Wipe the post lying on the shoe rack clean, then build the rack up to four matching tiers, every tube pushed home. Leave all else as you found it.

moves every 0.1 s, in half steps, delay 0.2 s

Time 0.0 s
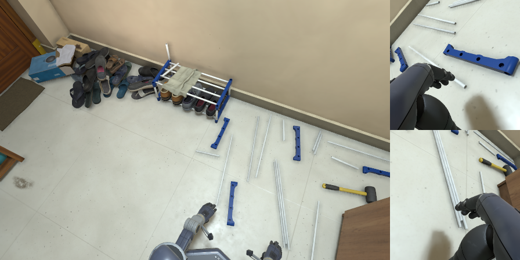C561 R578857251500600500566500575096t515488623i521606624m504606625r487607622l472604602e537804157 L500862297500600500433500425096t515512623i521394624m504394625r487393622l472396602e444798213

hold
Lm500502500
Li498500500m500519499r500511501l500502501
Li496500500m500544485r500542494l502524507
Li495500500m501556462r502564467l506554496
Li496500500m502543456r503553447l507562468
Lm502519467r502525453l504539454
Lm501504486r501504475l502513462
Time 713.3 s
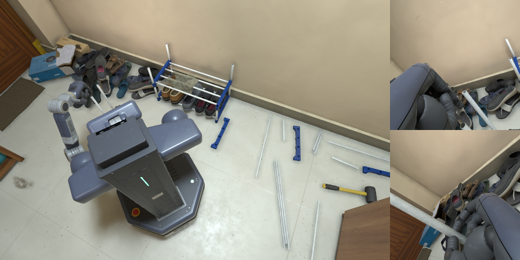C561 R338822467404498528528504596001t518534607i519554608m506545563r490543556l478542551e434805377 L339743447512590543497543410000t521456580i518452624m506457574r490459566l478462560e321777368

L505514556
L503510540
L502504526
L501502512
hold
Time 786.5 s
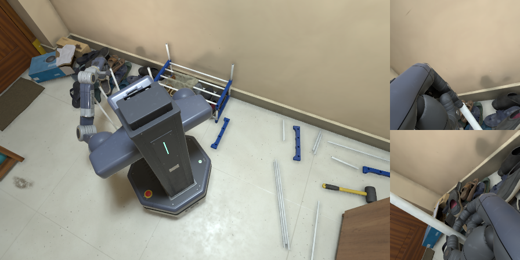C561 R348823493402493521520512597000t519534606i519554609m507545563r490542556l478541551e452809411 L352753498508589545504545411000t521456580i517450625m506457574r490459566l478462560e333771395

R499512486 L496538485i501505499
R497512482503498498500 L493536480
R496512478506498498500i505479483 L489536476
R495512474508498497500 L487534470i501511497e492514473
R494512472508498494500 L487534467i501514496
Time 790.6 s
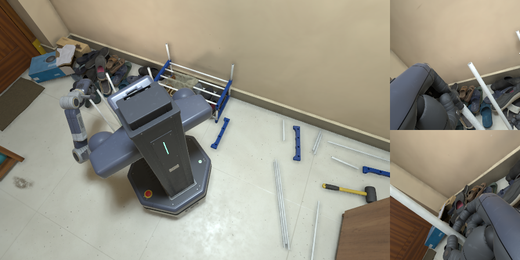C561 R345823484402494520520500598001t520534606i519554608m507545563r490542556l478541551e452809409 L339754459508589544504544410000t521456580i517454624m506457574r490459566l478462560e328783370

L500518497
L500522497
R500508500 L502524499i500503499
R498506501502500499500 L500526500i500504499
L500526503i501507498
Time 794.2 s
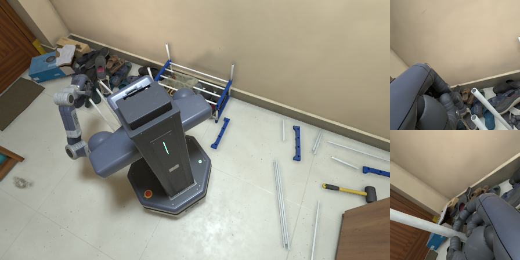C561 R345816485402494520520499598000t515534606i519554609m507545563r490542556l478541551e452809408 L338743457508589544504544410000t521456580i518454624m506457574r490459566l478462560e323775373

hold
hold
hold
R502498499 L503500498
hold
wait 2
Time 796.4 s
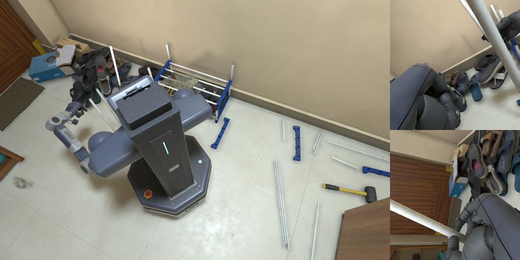C561 R351801500407474476466542584000t518534606i519554608m507545563r490542556l478541551e443805418 L307796447515592537480540410000t521456580i517452625m506457574r490459566l478462560e337794357

R504574509491490502500 L505600466507510500500e536526485
R502552503 L513600465509510498500
R501532502 L519598466509510498500
R500516500 L526596465510508500500
L532596463510506500500
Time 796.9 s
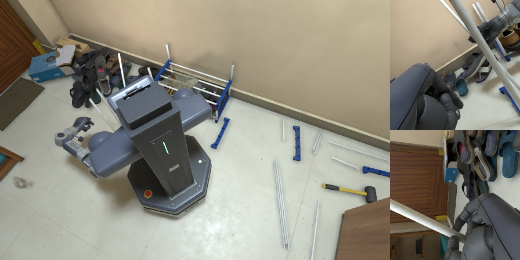C561 R353820503411467469456548576000t518534606i519554608m507545563r490542556l478541551e439800430 L308825438521589541472546416000t521456580i517452625m506457574r490459566l478462560e347801353

L541592464510506500500
L547588467513506500500
L549584465513504500500
L550578467510504500500
L539560475508504501500
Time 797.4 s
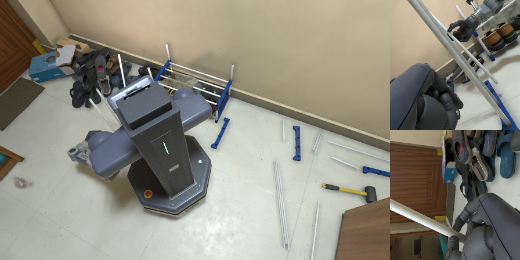C561 R353822503411468469456548576000t518534606i519554608m507545563r490542556l478541551e439800431 L319850429523583550468555423000t521456580i517452625m506457574r490459566l478462560e359807351

L525540483506502501500
L513518490
hold
L500498500500500500500
hold
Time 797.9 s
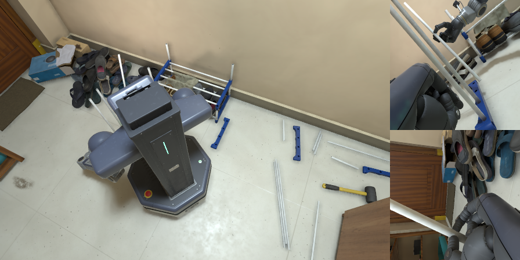C561 R353822503411468469456548576000t518534606i519554608m507545563r490542556l478541551e439800431 L326862424524580554466559427000t521456580i517452625m506457574r490459566l478462560e365809350

R502498499501500502500t503516491i505480482
R502500499504502505500
R500504500508506507500
R498506501513508510500
R500510500514508512500
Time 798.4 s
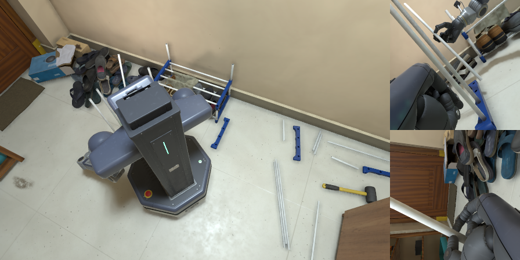C561 R353822503411467469456546577001t519534606i519554608m507545563r490542556l478541551e438800431 L326862424524580554467560427000t521456580i517452625m506457574r490459566l478462560e365809350

R503512500510506510500
R501510502
R500504500501500502500
hold
hold
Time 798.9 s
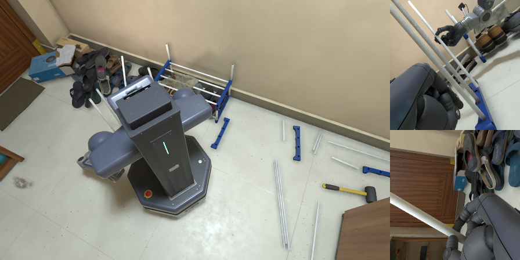C561 R353825503412462471457536583001t519534606i519554608m507545563r490542556l478541551e437798435 L326862424524580554466559427000t521456580i517452625m506457574r490459566l478462560e365809350

hold
R500496500506504501500
R500494500511506504500
R500496500511504504500
R500500500508504504500
R499500498504502502500
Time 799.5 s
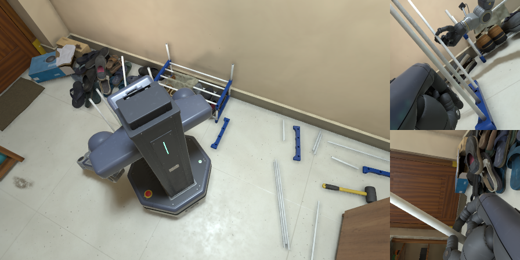C561 R353824503412462471458532585001t519534606i519554608m507545563r490542556l478541551e437797435 L326862424524580554466559427000t521456580i517452625m506457574r490459566l478462560e365809350

hold
R502498499
hold
hold
R501504502
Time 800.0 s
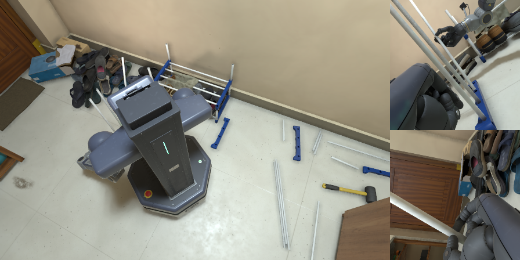C561 R353825503412462471459528587001t519534606i519554608m507545563r490542556l478541551e436797437 L326862424524580554466559427000t521456580i517452625m506457574r490459566l478462560e365809350

R502508503
R501508502
R500506500
R500502500
R503500500
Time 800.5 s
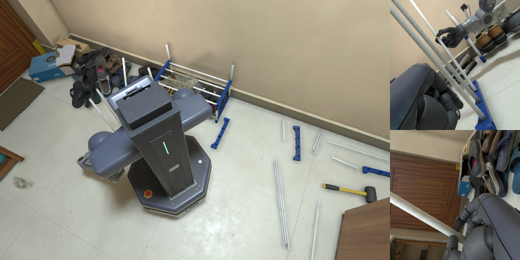C561 R353826504412462471459528587001t519534606i519554608m507545563r490542556l478541551e437796440 L326862424524580554466559427000t521456580i517452625m506457574r490459566l478462560e365809350

R503500500
R502500503
R502500506
R501498502502500499500
R492490476514500495500
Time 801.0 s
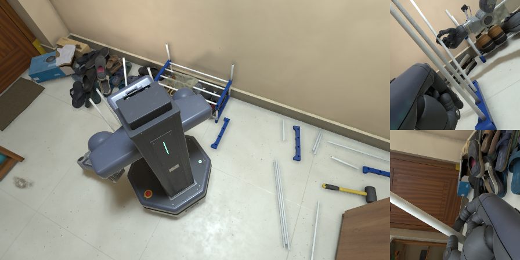C561 R353827504412462471459528587001t519534606i519554608m507545563r490542556l478541551e437795441 L326862424524580554466559427000t521456580i517452625m506457574r490459566l478462560e365809350

R480480447524500492500
R475474431530500490500
R474476422532500489500
R471482419533500487500
R471486419532500489500
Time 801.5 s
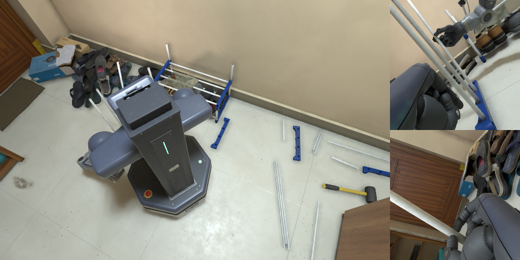C561 R349824495410473466460517590001t519534606i519554608m507545563r490542556l478541551e436799428 L326862424524580554467559427000t521456580i517452625m506457574r490459566l478462560e365809350

R478492441522500493500
R489496473512500496500
R498500491504500499500
R499502496
hold
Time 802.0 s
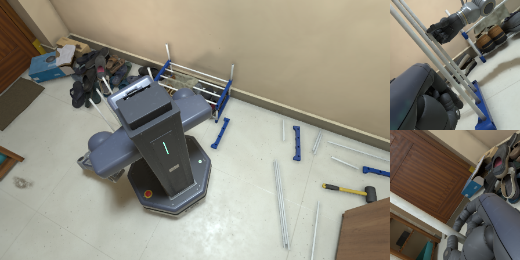C561 R343822478408490461461499592001t519534606i519554608m507545563r490542556l478541551e439804414 L326862424524580554467560427000t521456580i517452625m506457574r490459566l478462560e365809350

hold
L499482498500500497500
L500464497498498494500
L501438494494496489500
L501416494492496483500e514502489
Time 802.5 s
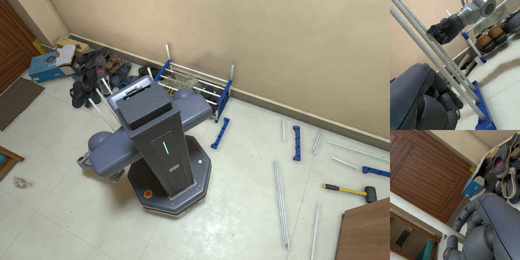C561 R343822478409490461461498592001t519534606i519554608m507545563r490542556l478541551e439803414 L326861424525580554467560427000t521456580i517452625m506457574r490459566l478462560e366809350

L500402493493494480500
L500396493494494479500
L500396493493494480500
L500396493491494479500
L501396494493494478500
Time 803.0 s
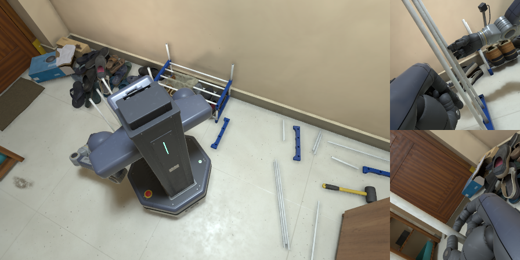C561 R343822478409490461461498592001t519534606i519554608m507545563r490542556l478541551e439803414 L326838422535579551480559422000t521456580i517452625m506457574r490459566l478462560e370810349

L501396494493494478500
L501396492491494479500
L501396492493494480500e466490491
L501396492494494479500
L500396493493494478500
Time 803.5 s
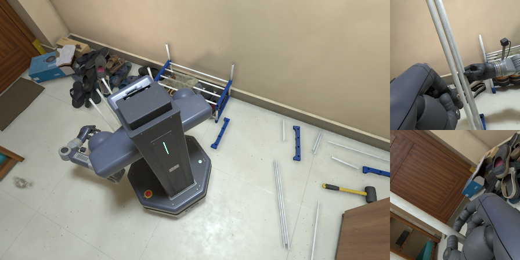C561 R343822478409490461461498592001t519534606i519554608m507545563r490542556l478541551e439803414 L327809420547575547496555416000t521456580i517452625m506457574r490459566l478462560e366809348

L501396494491494479500
L501396494493494480500
L496396495492492483500
L491398502489490486500e431462492
L484398509487488492500
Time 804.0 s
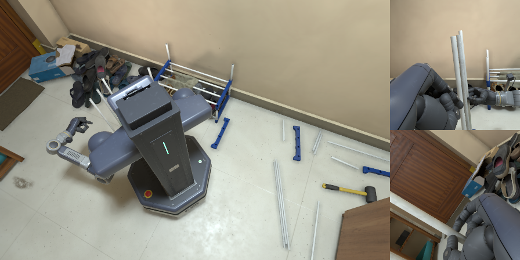C561 R343822478409490461461498592001t519534606i519554608m507545563r490542556l478541551e439803414 L327781418558569545510548413000t521456580i517452625m506457574r490459566l478462560e354804347

L477398513485486496500
L475398517486484498500
L473400518484482499500
L475400517484484499500
L476402518486484501500e434402505
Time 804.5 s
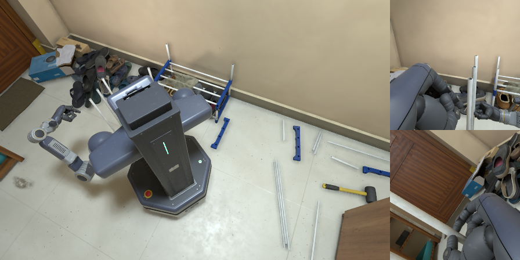C561 R343822478409490461461498592001t519534606i519554608m507545563r490542556l478541551e439804414 L322753420557570543524535410000t521456580i517452625m506457574r490459566l478462560e332789347

L487414525486484505500
Rt500517492 L498432534489482508500
L522464549494482515500
L543494563497484522500
L557512575498484527500
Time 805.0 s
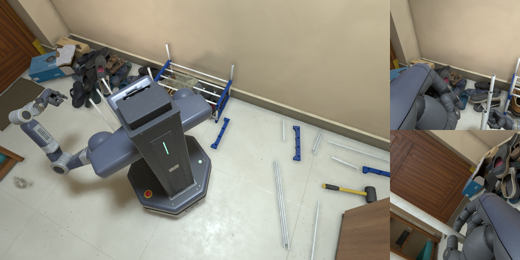C561 R343822478409490461461498592001t519534606i519554608m507545563r490542556l478541551e439804414 L316729427548578540537523410000t521456580i517452625m506457574r490459566l478462560e315764350

L563520580499484528500e497486535
L566524580500484530500e496480541
L568524579500484530500
L568526579499484528500
L566526580499484528500
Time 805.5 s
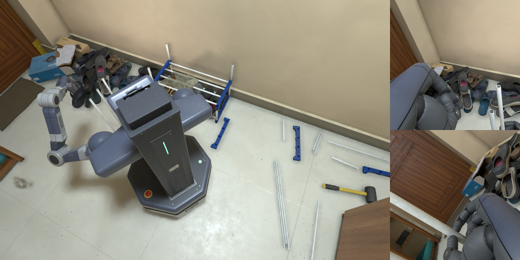C561 R343822478409490461461498592001t519534607i519554608m507545563r490542556l478541551e439804414 L330732447521588543544531416000t521456580i517452625m506457574r490459566l478462560e313759359

L559526578499486528500
L552528571499488526500e517468572
L532534559500490517500e516484551
L514536545501494512500
L500530530
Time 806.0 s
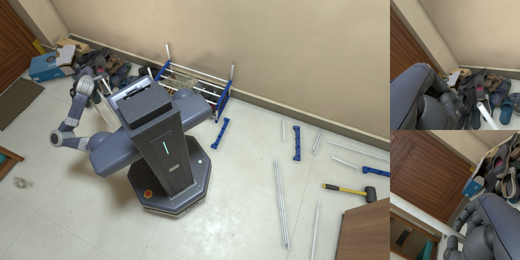C561 R343822478409490461461498592001t519534607i519554608m507545563r490542556l478541551e439803414 L345740469492590543546542421000t521456580i517452625m506457574r490459566l478462560e316749380

L496520515
L496510505
hold
hold
hold
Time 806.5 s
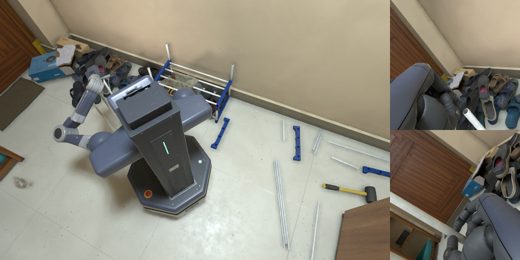C561 R343822478409490461461498592001t519534607i519554608m507545563r490542556l478541551e439804414 L346747477486589543546544423000t521456580i517452625m506457574r490459566l478462560e318751384

hold
L498512501
L496524501
L497522500
Rt500513494i504484488 L502514499
Rt500505498i501494496 L503510500
Rt500499500i500501500 L501508502
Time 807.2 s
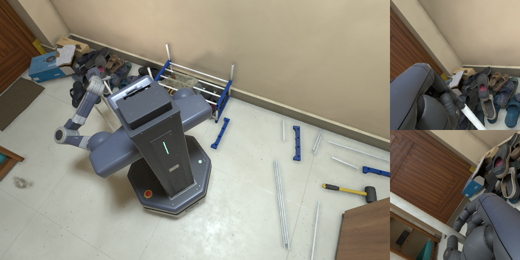C561 R343822478409490461461498592001t519534607i519554608m507545563r490542556l478541551e439804414 L345751477486589543546544423000t521456580i517452625m506457574r490459566l478462560e318754382

Rt500498500i500502500 L502512499
R502502499t500496500i500502500 L503516498
R510502503t500495499i500503499 L506522498i500502499
R520502507t498489500i498515499m500499505r500500503l500499501 L508528497i501504499e501508494
R534502515t498492501i498516498m500498507r500499504l501498505 L508534494i501505498
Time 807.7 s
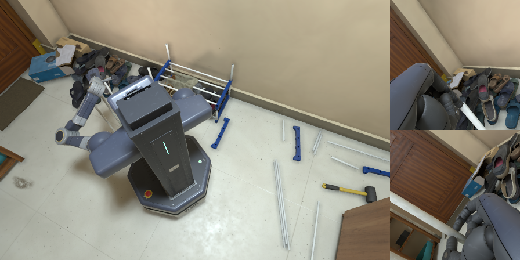C561 R343822478409490461461498592005t519531607i519557609m507545563r490542556l478541551e439803414 L345752476486589544545546423000t521456580i517450625m506457574r490459566l478462560e318755382

R546504521t498497500i498510499m500499509r500498507l500499504 L506538495i502510497
R551502521503500498500i500502500r500500504l500499503 L506542495i502513496
R549500521507500492500m500501504r500500503l500500502 L505544496i502517495
R546494521516500485500r500500502 L503544500i503520494
R546488521521500479500i500499500m500500502r500500502l501500502 Li504522494
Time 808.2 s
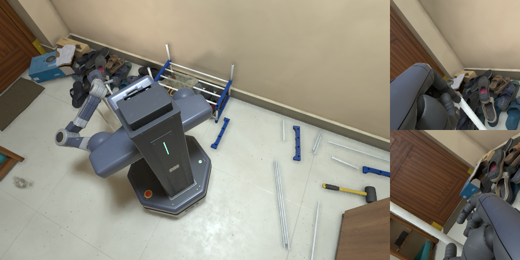C561 R353823482408491461461498592019t517523607i517572607m507543572r490541562l478540555e444805414 L347753475485587547545548425000t521456580i515439628m506457574r490459566l478462560e318757380

R542486519523498475500r500500502 L502544503i504524493
R542484519525498473500r500500502l501500502 L502546503i504525492
R542484519526498475500 L501546504i503524492
R540484517526498475500r500499501 L501550504i503522492
R539486518525500473500l500500501 L499552506486500495500i501520492
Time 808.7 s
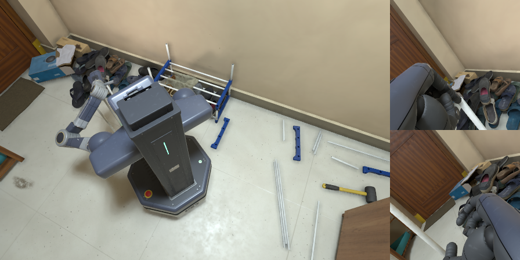C561 R365821487409517461459487590018t517524606i517570608m507543574r490541565l479540558e452808414 L347753475484586548545549425000t521456580i516443627m506457574r490459566l478462560e318757380

R539486518525500473500 L499554508i496518492
R538486517527498472500 Li496515493
R539486515527498472500 Li502519492
R540486517525498473500 Li503520491
R538488517525498473500 Li504522491
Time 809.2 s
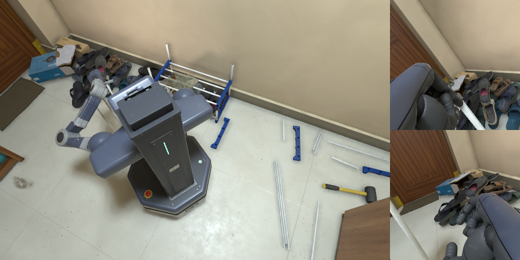C561 R377817492418548469453476585018t517524606i517570608m507543574r490540566l478539559e456809414 L347752475484586548545549425000t521456580i518448626m506457574r490459566l478462560e318757380

R538486517525500473500
R538486517525500473500 Li506526489
R538488517527498472500
R536488515527498472500e491500504 Li507527488
R538488514525498473500 Li506526489
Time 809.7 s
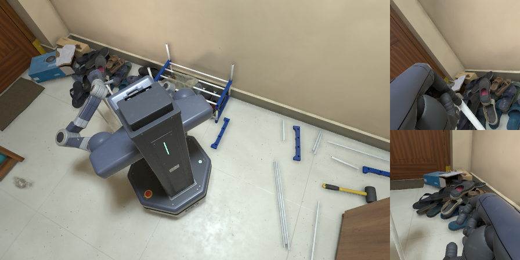C561 R389814497434573484446468578018t517524606i517570608m507543574r490540566l478539559e456809416 L347752475484586548544549425000t521456580i516445626m506457574r490459566l478462560e318757380

R536488515525498473500 Li507527488
R538488517525498473500 Li507527488
R536490515525498473500 Li507526488
R535492516525500473500 Li507526487
R534492515523500475500 Li507524488
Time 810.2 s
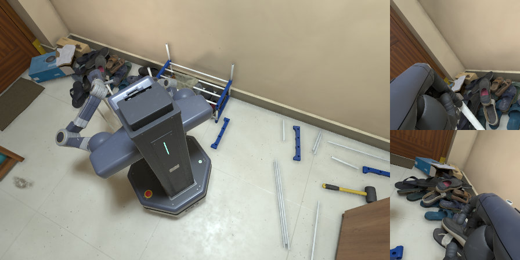C561 R400811502455589503436465568018t517524606i517570608m507543574r490540566l478539559e455809417 L347752475484586548544550425000t521456580i517449625m506457574r490459566l478462560e318757381

R526494511518498481500
R516498508513500488500
R508500504505500494500
hold
hold
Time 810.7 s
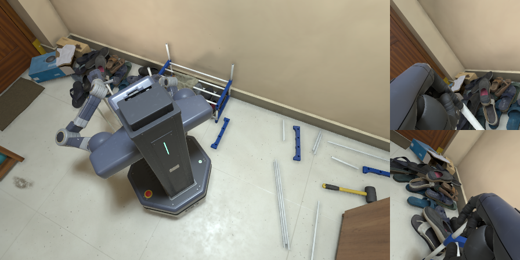C561 R409808506473594522429465561018t517524606i517570608m507543574r490540566l478539559e457810417 L347752475484587547544549425000t521456580i517453624m506457574r490459566l478462560e318757381

Li506521489
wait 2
R497504502
R497506502 Li506521489
R497506502
Li506520489
hold
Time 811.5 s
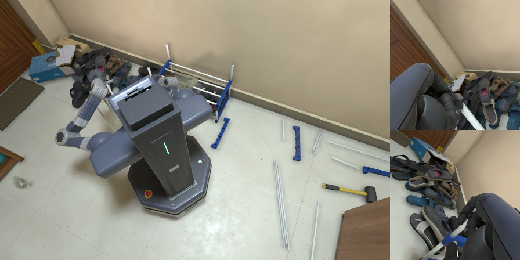C561 R409809506473594522428466561018t517524606i517570608m507543574r490540566l478539559e457810418 L347752475484587547544549425000t521456580i517453624m506457574r490459566l478462560e318757381

Li506520490
Li506522489
L498558507i506521490
L497556510i506523489
L497556510i506524488
Li506523489
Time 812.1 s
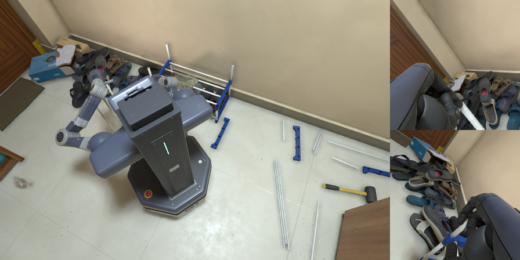C561 R409809506473594522428466561018t517524606i517570608m507543574r490540566l478539559e457810418 L347752476484587547545549425000t521456580i517450625m506457574r490459566l478462560e318757381

L499556506
L499556506i506522488
L496556505i506521489
hold
hold
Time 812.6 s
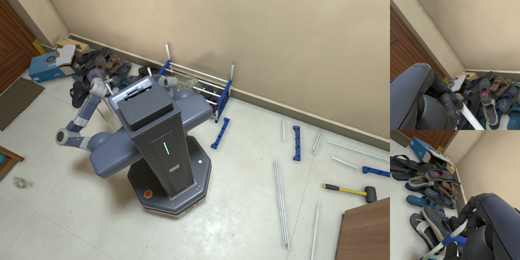C561 R409809506473594522428466561018t517524606i517570608m507543574r490540566l478539559e457809418 L346752477484587547545549425000t521456580i517453624m506457574r490459566l478462560e318757381

hold
L496560505i505519490
L496560508
L496560505i505518490
L498558501i505518491
L502558499
